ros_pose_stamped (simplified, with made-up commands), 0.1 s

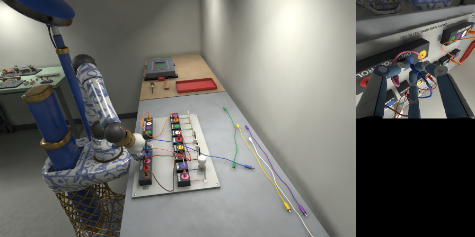R 289 -155 81, 31 53 -79, 52 60 61, 14, tips 0 -22 147, 11 0 144, -11 0 144. Base. Camera 412 -934 702, 4 85 -52, 99 -9 -7
pose: {position: {x: 0.2891, y: -0.1550, z: 0.0806}, orientation: {x: 0.310, y: 0.893, z: 0.320, w: 0.060}}
gripper: {position: 0.0138}
thumb: {thumb_x: 0.0000, thumb_y: -0.0221, thumb_z: 0.1466}
index: {index_x: 0.0110, index_y: 0.0000, index_z: 0.1440}
middle: {middle_x: -0.0115, middle_y: -0.0004, middle_z: 0.1440}
base: {forward: 0.0000, left: 0.0000, turn_left: 0.000}

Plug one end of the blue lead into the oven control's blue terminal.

pose: {position: {x: 0.2891, y: -0.1550, z: 0.0754}, orientation: {x: 0.310, y: 0.893, z: 0.319, w: 0.060}}
gripper: {position: 0.0120}
thumb: {thumb_x: 0.0000, thumb_y: -0.0224, thumb_z: 0.1466}
index: {index_x: -0.0096, index_y: -0.0027, index_z: 0.1331}
middle: {middle_x: 0.0089, middle_y: -0.0035, middle_z: 0.1329}
base: {forward: 0.0001, left: 0.0001, turn_left: 0.000}
